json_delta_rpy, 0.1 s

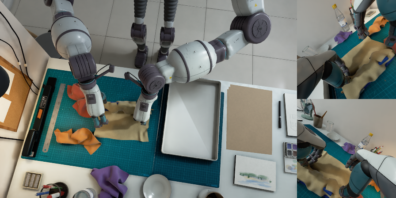R 722 -139 94, -1 8 -100, 99 17 0, 70, tips 21 13 153, 30 103 155, 6 103 155. L 694 27 40, -14 2 -99, -99 7 14, 0, tips 21 -49 153, 30 -67 154, 6 -67 154. Base. Camera 924 78 1038, -29 -3 -96, -14 99 1

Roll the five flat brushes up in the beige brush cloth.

{"right": {"grip": 0.59}, "left": {"position": {"x": 3.6, "y": -0.2, "z": 0.6}, "rotation": {"roll": -0.1, "pitch": -1.6, "yaw": 0.0}, "grip": 0.04, "thumb": {"thumb_x": -0.3, "thumb_y": 1.6, "thumb_z": 0.0}, "index": {"index_x": 0.0, "index_y": -1.6, "index_z": 0.1}}}
